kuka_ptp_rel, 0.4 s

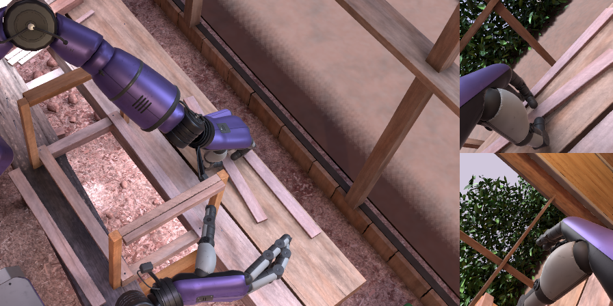R joints 14 27 -18 137 -27 -57 133, 784 -315 256, 87 50 -1, 50 -86 4, 168, tips 26 -19 216, 37 182 218, 7 183 219, -22 184 213, -49 181 180. L joints 118 -5 -139 71 76 -40 83, 980 -15 7, 9 12 -99, -99 15 -8, 13, tips 30 -56 196, 30 -111 197, 11 -79 109, -18 -75 98, -39 -73 89. Torso joints 283. Camera 176 -742 1644, 42 37 -83, 79 -59 13

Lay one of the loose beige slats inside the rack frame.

L: PTP_REL {A1 1.36, A2 0.83, A3 1.38, A4 0.67, A5 1.25, A6 -1.05, A7 -1.82}
L: GRIP(0.0)
